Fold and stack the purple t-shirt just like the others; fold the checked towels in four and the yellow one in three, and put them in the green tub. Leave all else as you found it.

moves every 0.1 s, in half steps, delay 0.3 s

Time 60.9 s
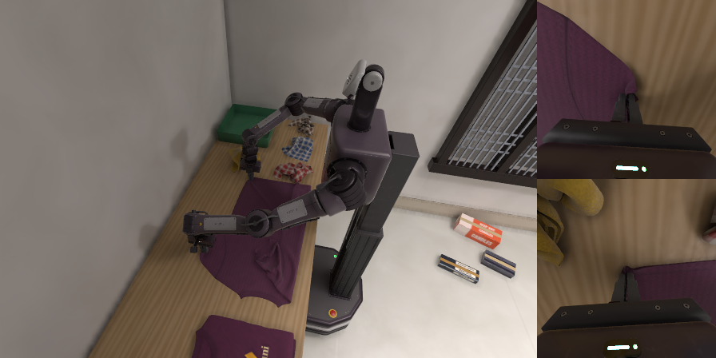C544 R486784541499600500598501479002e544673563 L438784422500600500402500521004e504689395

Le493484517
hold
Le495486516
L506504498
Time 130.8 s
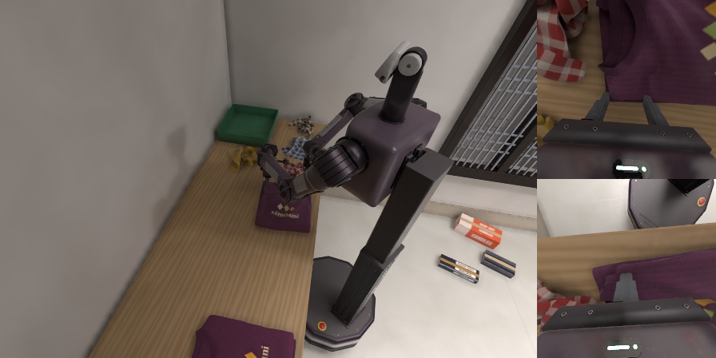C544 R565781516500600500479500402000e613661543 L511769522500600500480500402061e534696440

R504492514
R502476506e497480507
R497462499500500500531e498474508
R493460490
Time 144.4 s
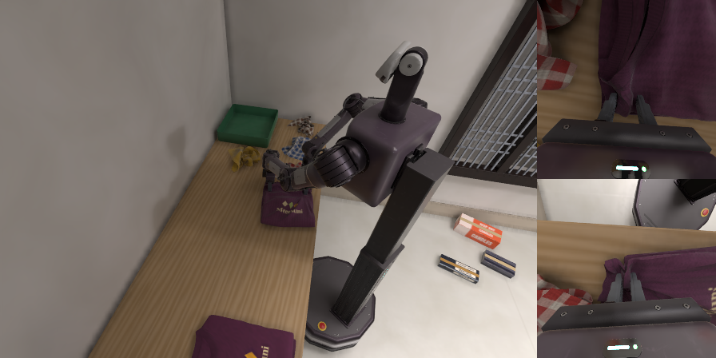C544 R562782515499600501493500400012e610661542 L513782523498600492493492401034e534691447

L501506487
L501506487498500501493
L500506486
L499506484500498500492
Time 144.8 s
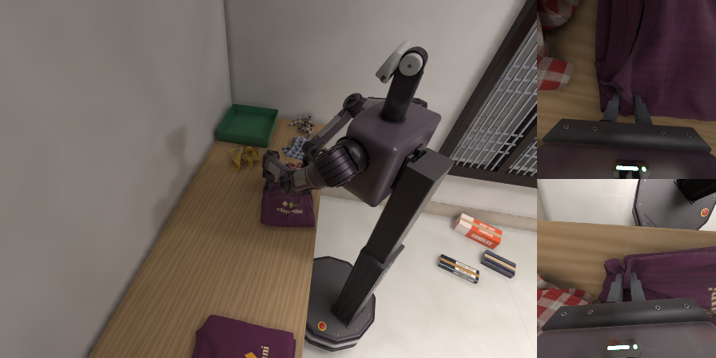C544 R562782515499600500493500400012e610661542 L513782521498600492493492401024e534692446

L500506486
L500508486497500499493
L500508486
L500506486497500499494
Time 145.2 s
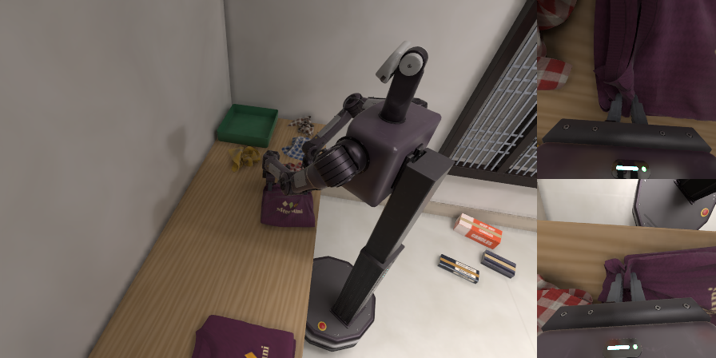C544 R562782515499600500493500400012e610661542 L513782520498600493493493400015e535694444

L500506486500500500494
L500506486500500500495
L501506487497500499495
hold
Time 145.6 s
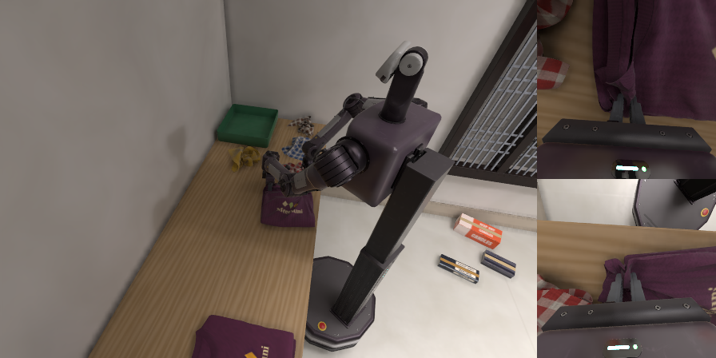C544 R562782515499600500493500400012e610661542 L513782519498600492493492401009e535694443

hold
hold
hold
hold
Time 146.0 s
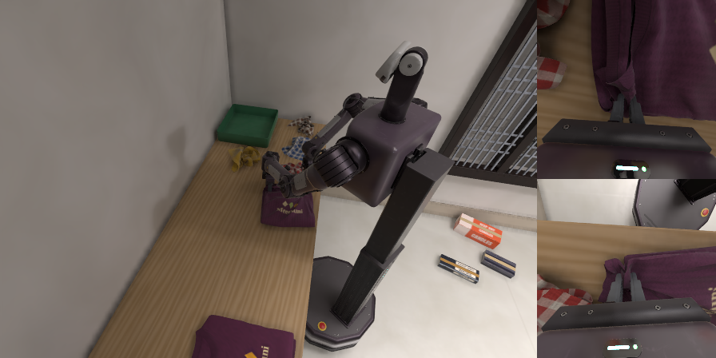C544 R562782515499600500493500400012e610661542 L513782519498600492493492401009e535695443

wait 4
R504504495 L500504493
R505502497
R503500498 L501500494
R502494499 L502494496
R503488498 L502488496500500500500
R502484496 L502482496503500501500
R501480494 L503478493504500499500
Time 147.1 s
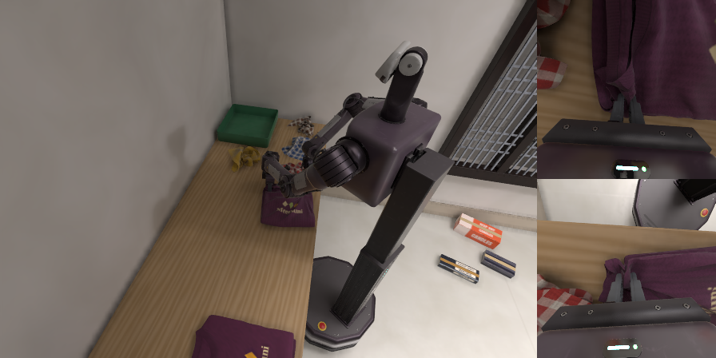C544 R562781515499600500493500400012e610661542 L513781519498600491493491401008e535695443

R500476493 L501476490504500499500
R498474487 L498474487504500499500
R499472481 L501474483506500498500
R500470478 L501470480506500498500
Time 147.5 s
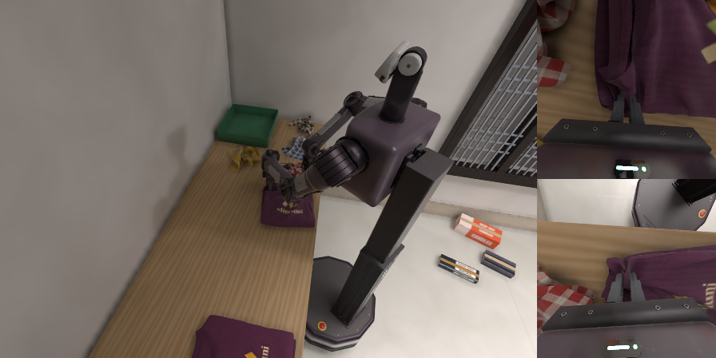C544 R562777514500600500493500400011e611659543 L513778518499600494493494400008e536697439

R499470477 L499468477504500499500
R501472476 L499472477503500498500
R501476476e490488499 L500476478503500498500
R501482483 L501482483
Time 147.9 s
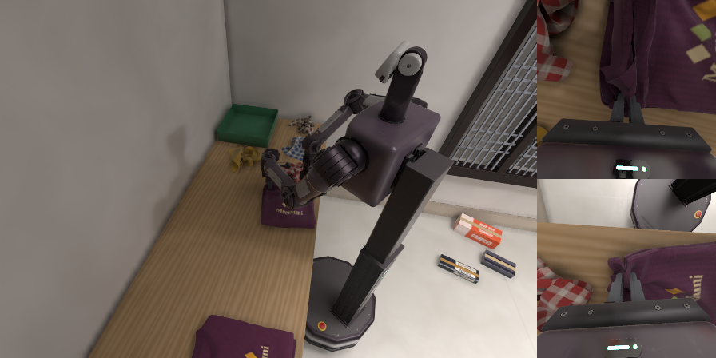C544 R562771510500600500493500400011e611656544 L513771515499600498493498400008e539702432

R501488490 L499488488
hold
R501498497
L503500498501500502500
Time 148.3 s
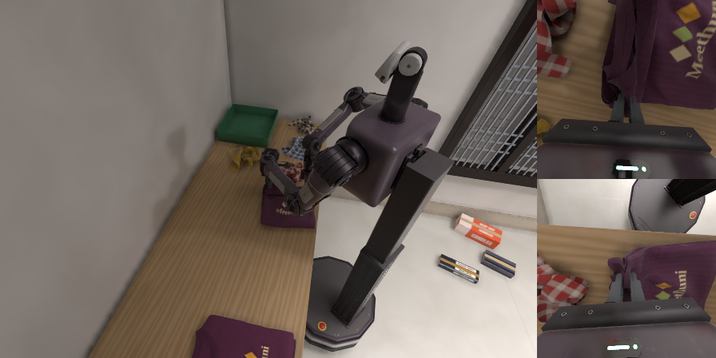C544 R562767506500600500493500400011e610654544 L513767511500600500493500400008e543704429

hold
hold
hold
hold
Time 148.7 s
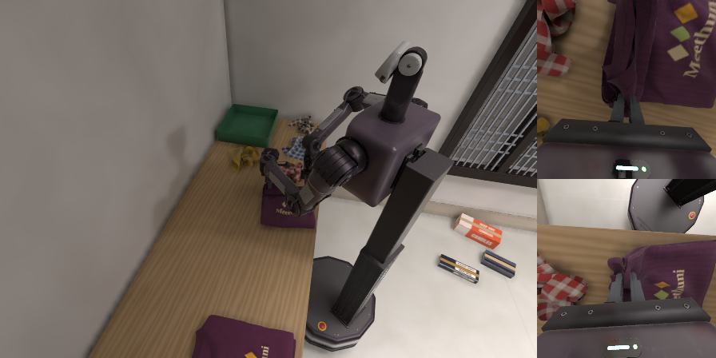C544 R562766506500600500493500400011e610654544 L513767511500600500493500400008e543704429

L500498500
hold
hold
L502500499
hold
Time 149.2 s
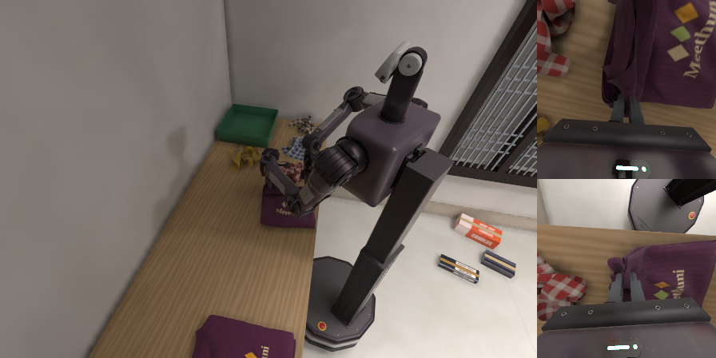C544 R562766506500600500493500400011e610654544 L513767511500600500493500400008e543704429

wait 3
R502494499 L501494497
R502482499e497482499 L501480497e494478506
R502464499e497464499 L502464499e493460507
R501452497e497456499 L502452499e496454508
R502450496e500458500 L502450496e502458506
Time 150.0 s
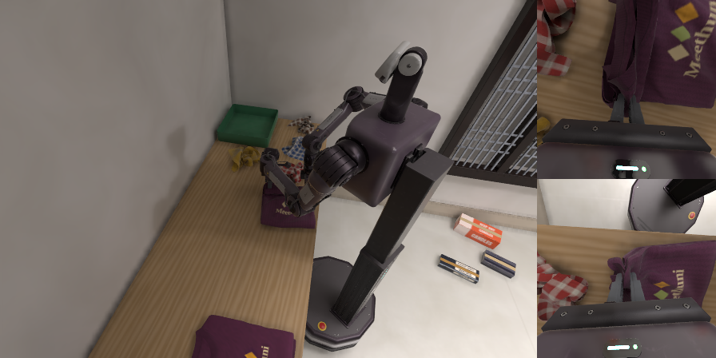C544 R562765506500600500493500400011e610653544 L513765511500600500493500400008e543702429

R502452499e500458500 L502452499e502458506
R502462499e499462498 L502462499e494456506
R502478499e497472495 L502476499e489460505
hold
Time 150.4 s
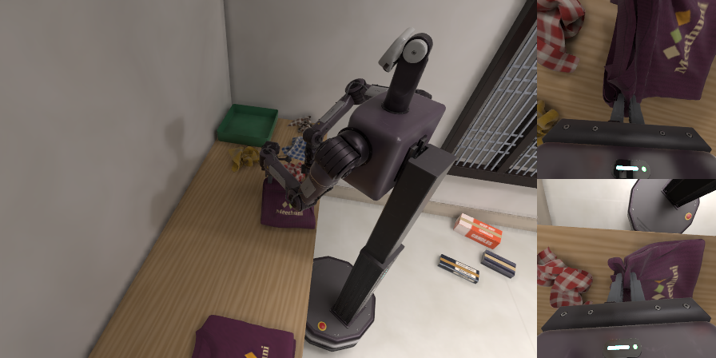C544 R562754506500600500493500400011e610643544 L513754511500600500493500400008e543693429

hold
hold
hold
hold
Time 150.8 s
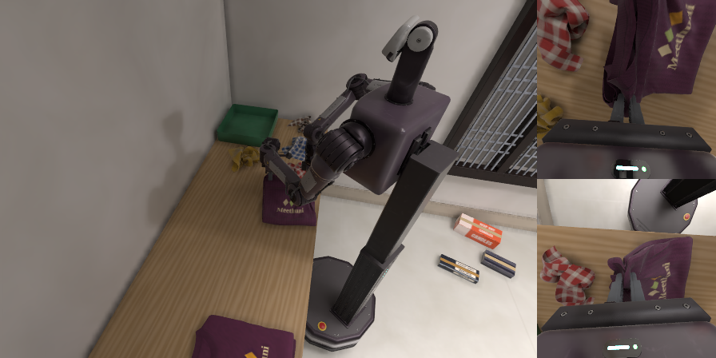C544 R562752506500600500493500400011e610639544 L513752511500600500493500400008e542688429

hold
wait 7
Le504500502
Le511504498
hold
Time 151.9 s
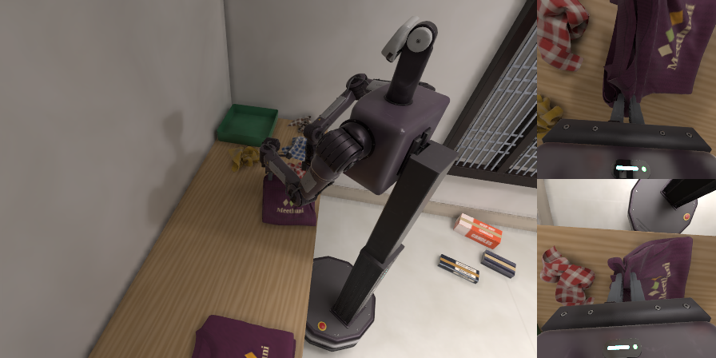C544 R562751506500600500493500400011e610639544 L513752511500600500493500400008e542688429

L502498499e511502498
Le513502498
hold
R501498497 L501496497e506502501
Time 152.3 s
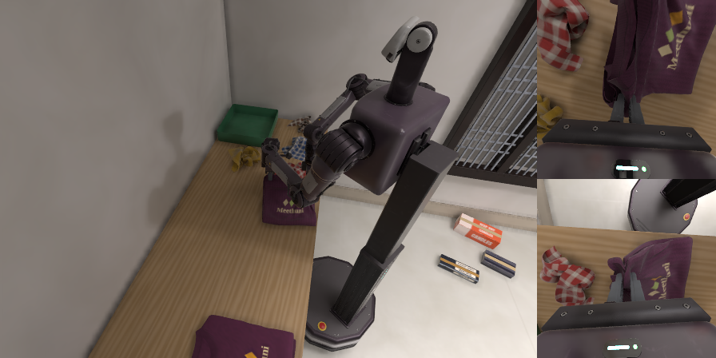C544 R562751506500600500493500400011e610639544 L513752511500600500493500400008e545690428

R500494493 L500494493
R501488487 L500488486501498502500
R500478478501498502500 L496478476
R499470469502498503500 L498470468499498503500
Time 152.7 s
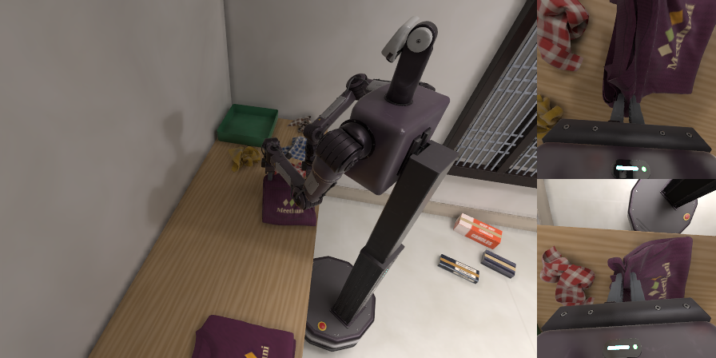C544 R562751505500600500493500400011e609639544 L513751510500600500493500400008e547690426

R499464462501498504500 L498464461501498504500
R500460460501498504500 L497460459501496504500
R499460462502498503500 L497460459501496504500
R501462466502496503500 L498462461501498504500
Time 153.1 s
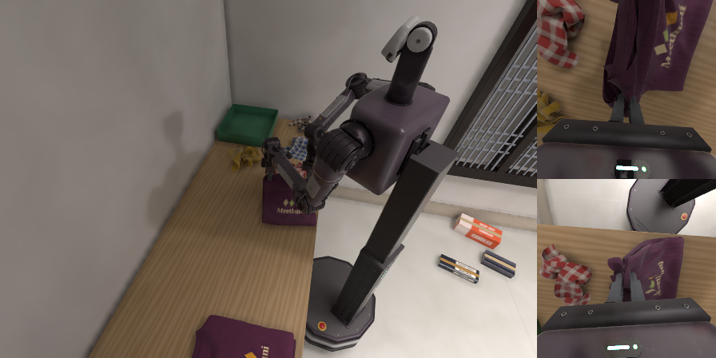C544 R561745499497600500495500400011e608638544 L512745504498600501495501400008e550692420

R501462468501496504500e489484498 L499462462501498504500
R501462473501498504500e488482496 L500462464501496504500
R502464477501498504500e492482498 L502464467501496504500
R504466481501496504500 L503464472501496504500
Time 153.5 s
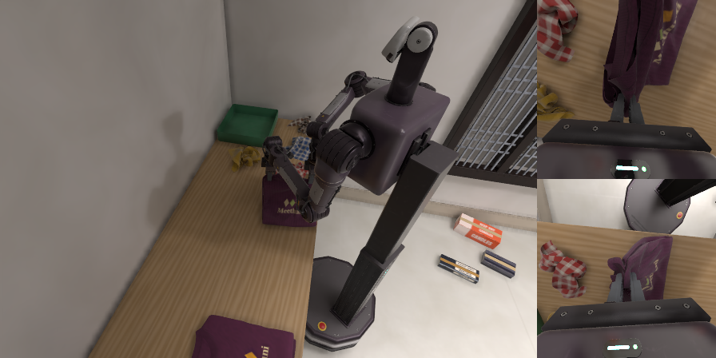C544 R561737492494600501497501400011e606635543 L511737496494600502497501400008e552694413

R503466486 L502466474501498504500
R503466491502496503500 L503466476502496503500
R505466497507492503500 L506468479506492501500
R507468500510490501500e482470495 L508468483508490502500
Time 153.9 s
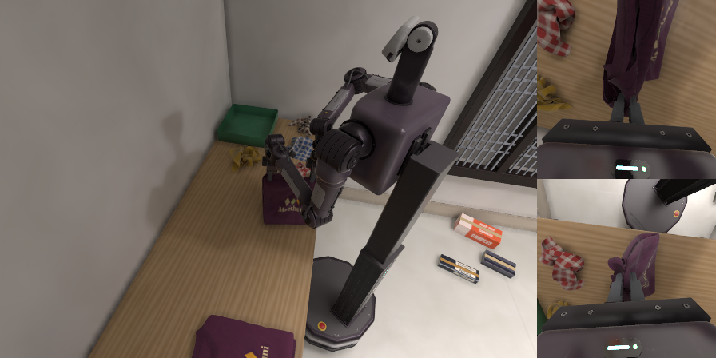C544 R561729488491600502499502400011e605631543 L511729489491600502499502400008e554694408

R507470500511488498500e473458489 L509468484510488501500
R506470501511486498500e474452486 L509468484512486499500
R507468503512486499500e476456485 L509470484512486499500e524498493
R508470504513488498500e476454482 L509472484511488498500e524504496
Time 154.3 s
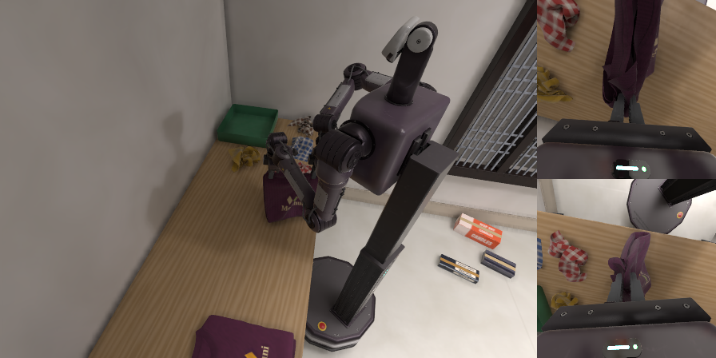C544 R562722488490599507506508400011e601625542 L513722485490599507507508401008e557694404

R507470507513488498500e477446479 L511470488511488498500e520502494
R507470507511488498500e481442479 L511470488512488499500
R507472507511486498500e484446479 L511472488512488499500
R507472510512486499500e491450482 L514472488512486499500
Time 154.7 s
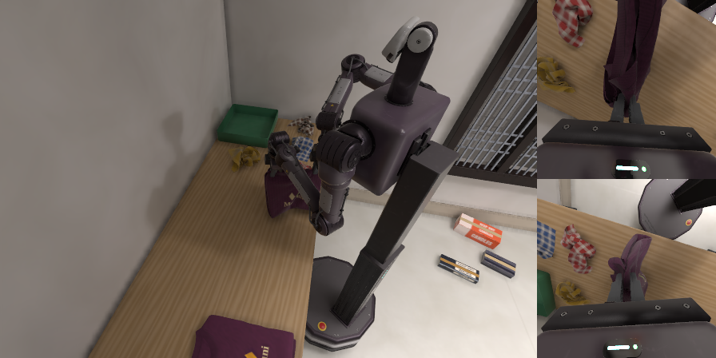C544 R563715489490598515516517403011e595614538 L514715482490598515517516403008e563694401

R509472513512488499500e493448478 L515472490512486499500
R508474516512488499500e496450479 L513474491512488499500
R509474521511488498500 L514474493512488499500
R510476522511488498500 L516476494511488498500
